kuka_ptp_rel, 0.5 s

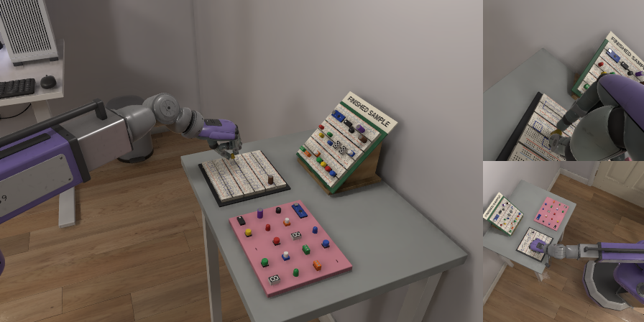R joints -42 93 82 -27 -46 36, 618 442 846, 26 10 -96, 92 27 28, 0, tips 16 41 122, 16 63 122, 6 34 78, -8 30 72, -17 31 64. Torso joints 480. Camera 597 -387 1379, 5 83 -56, 100 -7 -1

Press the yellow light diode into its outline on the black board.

PTP_REL {A1 0.22, A2 0.05, A3 5.3, A4 1.68, A5 -1.53, A6 -1.38}
